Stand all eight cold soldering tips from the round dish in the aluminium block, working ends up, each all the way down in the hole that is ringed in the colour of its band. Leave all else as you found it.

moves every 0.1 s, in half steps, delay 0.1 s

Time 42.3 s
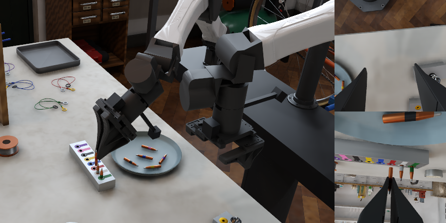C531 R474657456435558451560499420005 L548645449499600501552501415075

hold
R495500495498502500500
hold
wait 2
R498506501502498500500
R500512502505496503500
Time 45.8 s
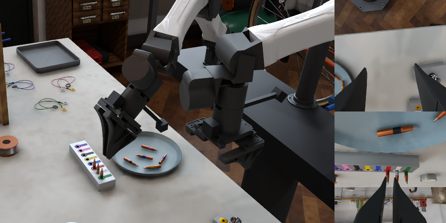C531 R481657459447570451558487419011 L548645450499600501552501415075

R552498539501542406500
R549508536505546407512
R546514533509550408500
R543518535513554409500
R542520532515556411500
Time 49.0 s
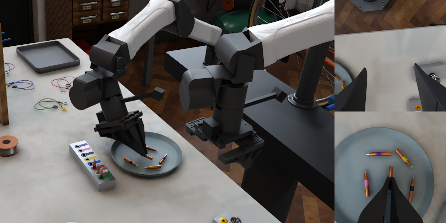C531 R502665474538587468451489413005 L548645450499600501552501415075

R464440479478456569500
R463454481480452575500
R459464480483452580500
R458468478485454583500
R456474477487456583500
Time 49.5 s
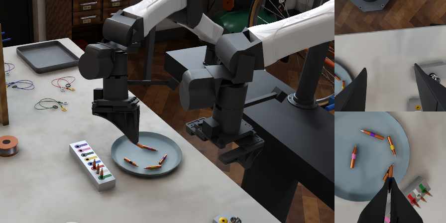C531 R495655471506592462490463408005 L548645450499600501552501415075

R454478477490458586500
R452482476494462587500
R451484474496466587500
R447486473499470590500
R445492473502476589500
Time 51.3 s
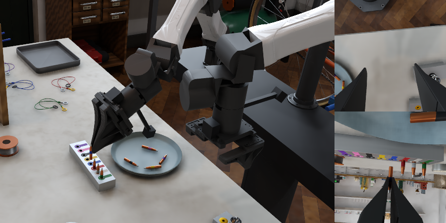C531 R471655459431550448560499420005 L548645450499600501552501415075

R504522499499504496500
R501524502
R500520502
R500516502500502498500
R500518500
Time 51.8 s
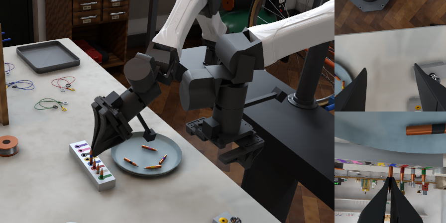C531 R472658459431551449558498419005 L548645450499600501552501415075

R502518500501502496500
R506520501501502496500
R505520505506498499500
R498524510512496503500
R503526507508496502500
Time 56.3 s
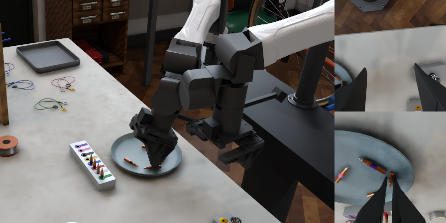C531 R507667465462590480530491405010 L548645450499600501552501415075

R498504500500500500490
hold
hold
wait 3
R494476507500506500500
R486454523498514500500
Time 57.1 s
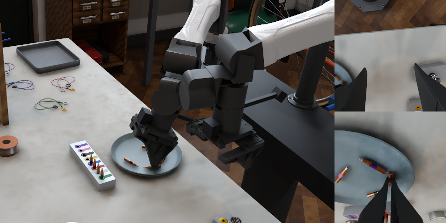C531 R507667465462590480529491405005 L548645450499600501552501415075

R486448560500530498500
R482454596503546497500
R481472627505560497500
R482490640507568497500
R485508642506570499500
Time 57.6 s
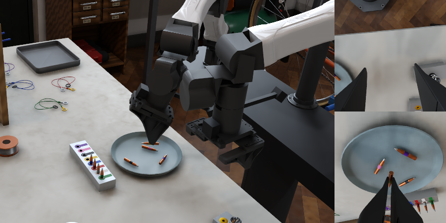C531 R504660482460591493501493400005 L548645450499600501552501415075

R487522635506566501500
R492532615506556501500
R496538589506544501500
R497540555504526501500
R499536531502514500512
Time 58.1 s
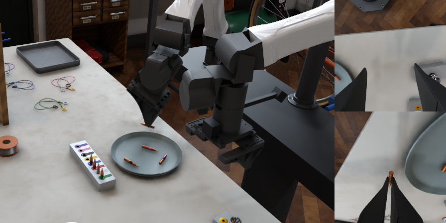C531 R502667506462591515461498408005 L548645450499600501552501415075

R499522514
hold
R501510513504502501500
R501508513501502496500
R499498506489500475500
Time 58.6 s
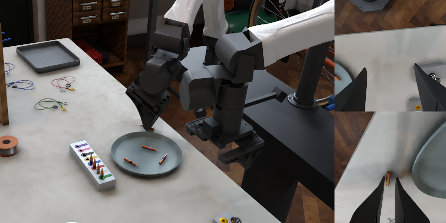C531 R502669507462591515458497409017 L548645449499600501552501415075

R500490500477498449500
R500492500470496434500
R498498500467498429500
R498500500467498431500
R498500501466498433500
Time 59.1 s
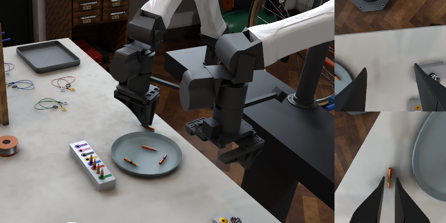C531 R502669508499600499458499409017 L548645450499600501552501415075

R498498501469498437500
R496498501470500442500
R496498501473500447500
R496500501477500456500
R496500501486500470500
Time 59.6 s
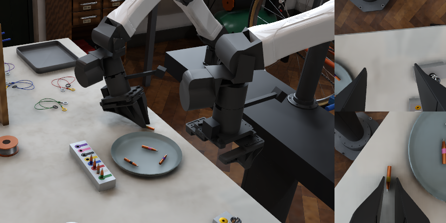C531 R501668508542588478458498409017 L548645450499600501552501415075

hold
hold
R500502500499500498500
hold
hold
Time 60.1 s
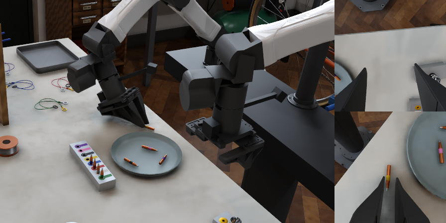C531 R501668508549583475458497409017 L548645450499600501552501415075

R504500499
R509498498500500500500
R510500500
R510500500
R510504502500500500500
R507510504500500500500
hold
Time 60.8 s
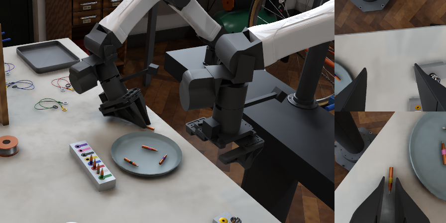C531 R503669509550583475457498410017 L548645450499600501552501415075

hold
hold
R507510504502498500483
hold
hold
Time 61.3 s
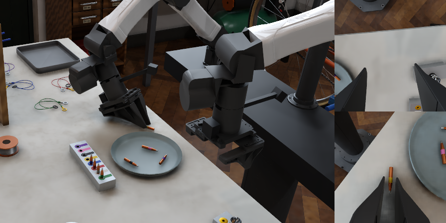C531 R503669509551582474457498410007 L548645450499600501552501415075

hold
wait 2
R499478496498492510500
R489448485495484521500
R474428463488468542500
R457424439480454561500
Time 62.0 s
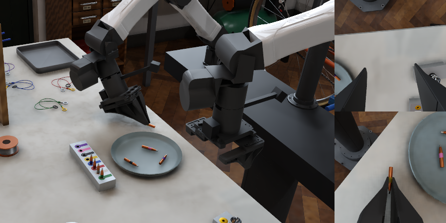C531 R502665508547585476462495408005 L548645450499600501552501415075

R448434424476444577500
R447446420476440585500
R445454419479442588500
R443460417481444590500
R442470415483450590500
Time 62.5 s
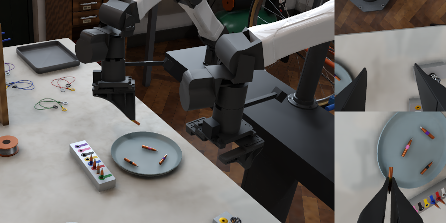C531 R491655492505596472512472405005 L548645449499600501552501415075

R440476412482454594500
R438480405484460597500
R434486403484466597500
R432502404487476589500
R436516415489486575500
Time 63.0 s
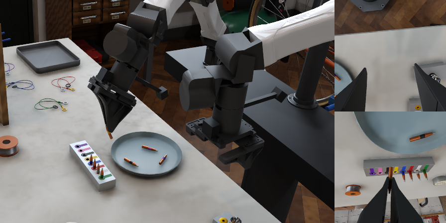C531 R478653473454577456556487418005 L548645450499600501552501415075

R447524436492496552500
R462524460495500530500
R482520481
R494512488
hold
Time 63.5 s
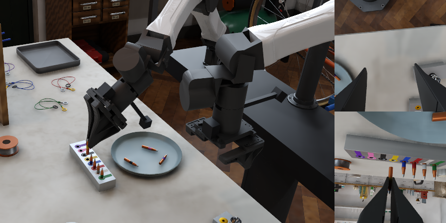C531 R469656463435558451560500420005 L548645450499600501552501415075

hold
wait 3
R501506496497504497500
R505514497493506494500
R503516497493506494500
R502518499497504495500
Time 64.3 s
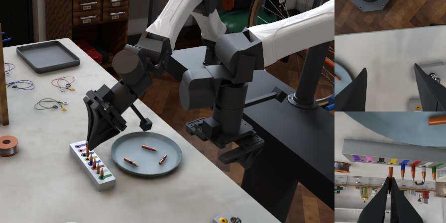C531 R469657463435558451558497419005 L548645450499600501552501415075

R504520499
R507520497
R504516499501502496500
R504516501
R501516504504498499500
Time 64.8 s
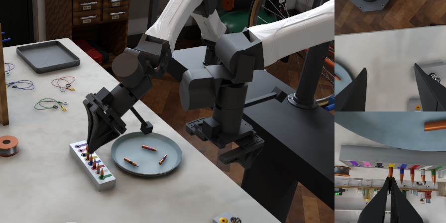C531 R470659462435559452557495418005 L548645450499600501552501415075

R501518504510494502500
R506522501510492502500
R502524500508492502500
R502524500
R505522497504492501500
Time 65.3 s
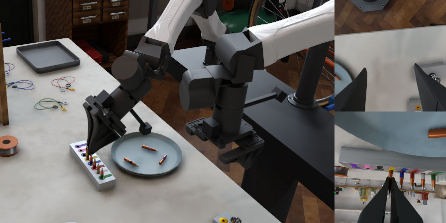C531 R469661462436559451560499420005 L548645450499600501552501415075

hold
R505510497
hold
hold
R500500500500500500500
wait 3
R500502500500500500510
R500502500500500500506
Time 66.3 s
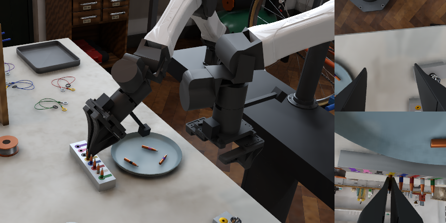C531 R469662462436559451561500421005 L548645450499600501552501415075

hold
hold
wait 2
R515480508506492499500
R530460513512482501500
R541446518524464502500
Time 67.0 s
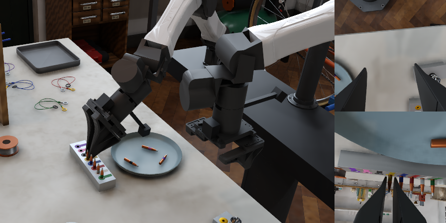C531 R470661462437560451562501422011 L548645450499600501552501415075

R546446513536444504500
R551468512546428505500
R549490509551418504500
R547500509549414501500
R542502504545412500510
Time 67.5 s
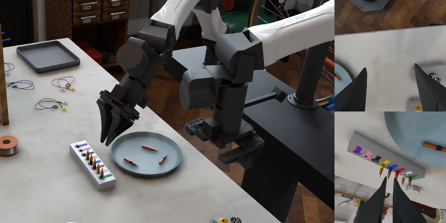C531 R479655466456573447587520455011 L548645450499600501552501415075

R537510507539410499500
R535518510533408498500
R539524509528406494500
R539526507521408490500
R534528506512418491500
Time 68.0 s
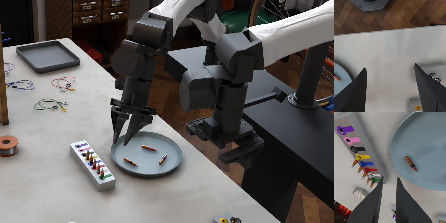C531 R487656467491587452594523525021 L548645449499600501552501415075

R527530506507432489500
R519534505504452493500
R512536501501470494500
R506528501
hold
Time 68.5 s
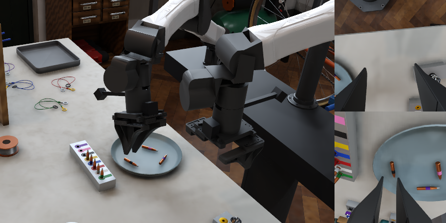C531 R493663468517590460574515566021 L548645450499600501552501415075

R501512502
R501512504
R499510504
R504510499
R507512496501502496500
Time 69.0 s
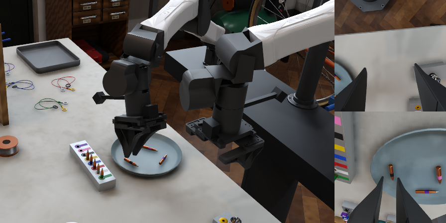C531 R494664468519590460572515568021 L548645450499600501552501415075

R505516497
R504516499500502498492
R502516499
hold
R502510500
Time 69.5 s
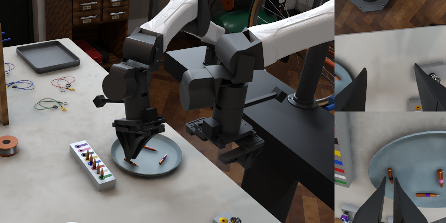C531 R494666468519590460573514567013 L548645450499600501552501415075

R502506500
R506506499498500500487
hold
hold
hold
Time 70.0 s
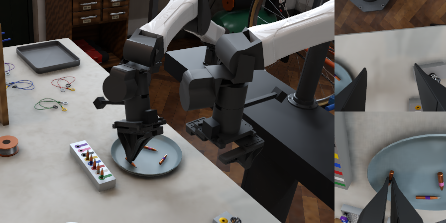C531 R494667468519589459573515567005 L548645450499600501552501415075

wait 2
R498482516502498499500
R492462535502494500500
R487456573504488499500
R481460608506484499500
R475472642509482498500
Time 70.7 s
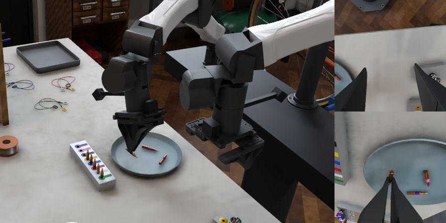C531 R493663475521590462570513570005 L548645450499600501552501415075

R473482658509480496500
R476494663508482492500
R479502661507484489500
R482512658505488489500
R481518652503492488500
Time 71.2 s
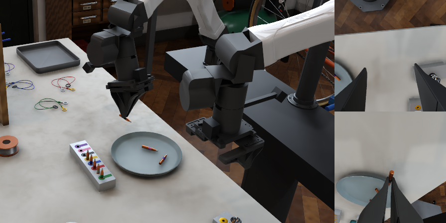C531 R486661508528591471561506579005 L548645450499600501552501415075

R483526634500496490500
R486534605498498491500
R492540568497500493500
R498540536499500494512
R501526515
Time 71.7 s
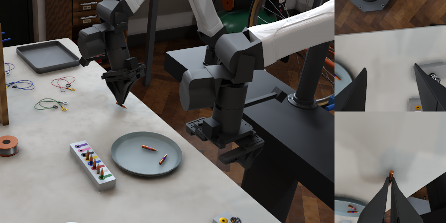C531 R483668531535590472560502580005 L548645450499600501552501415075

hold
hold
R504510501502500500500
R502502499514500518500
R499494498528500539500
R499494498539500552500
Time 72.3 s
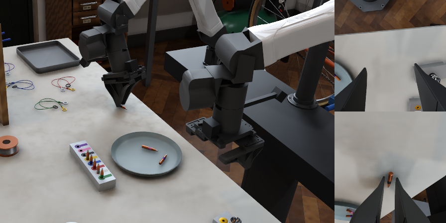C531 R483670532531592476560501580017 L548645450499600501552501415075

R498494500542502557500
R500498502540502557500
R501502502541502555500
R502502500537500552500
R500498498536500549500
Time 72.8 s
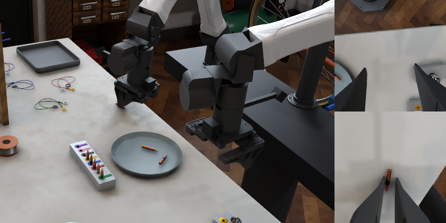C531 R483670532492599506560500580017 L548645450499600501552501415075

R501496496534500547500
R501496496533502543500
R499496494528500539500
R500498492523500534500
R501498494515500524500
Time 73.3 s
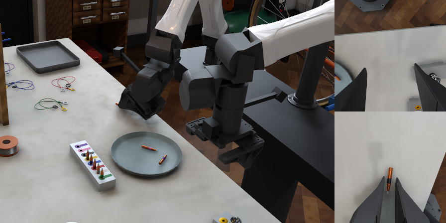C531 R483669532461588528560501580017 L548645450499600501552501415075

hold
R500500498503500505500
hold
R500502500
R497504505502500500500
R496508509502500499500
R500512510
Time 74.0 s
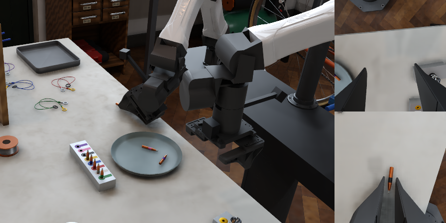C531 R483669531455583532560502580017 L548645450499600501552501415075

R504516509
hold
R504516509502502499500
hold
R502516509503502497483
